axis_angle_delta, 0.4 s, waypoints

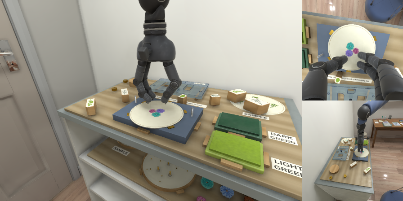R 672 -329 84, 0 0 -100, -18 98 0, 27, tips 0 -26 176, 15 23 177, -15 23 177. Camera 321 -587 276, 70 57 -43, 61 -79 -5

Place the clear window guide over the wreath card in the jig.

position: 14.5 2.7 0.9; rotation: 0.21 0.01 -0.98 1.1; gripper: 3.0; thumb: 0.0 -0.1 0.1; index: 0.0 0.2 0.1; middle: 0.0 0.2 0.1
